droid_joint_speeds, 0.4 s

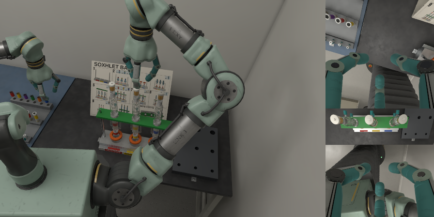R joints 151 43 -99 97 -105 155 -53, 315 -241 539, 0 0 -100, -64 -76 0, 37, tips 0 -26 147, 23 13 147, -23 13 147. L joints 111 34 -100 98 -107 109 -22, 497 159 269, 0 0 -100, 64 -77 0, 44, tips 0 30 147, 26 -15 147, -26 -15 147. Torso joints 343. Base. Camera -226 -254 1008, 67 -9 -74, -2 -99 10

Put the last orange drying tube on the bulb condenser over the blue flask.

done
